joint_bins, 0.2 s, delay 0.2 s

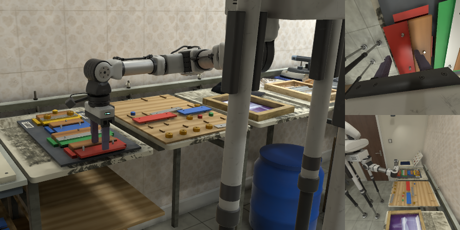R joints 19 77 -94 117 77 -92 8, 563 283 46, -1 0 -100, 100 1 -1, 62. Torso joints 667. Base. Camera -467 753 478, 78 -56 -29, -58 -82 3

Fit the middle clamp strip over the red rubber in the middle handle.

128 132 136 131 135 123 129 99 128 128 128 128
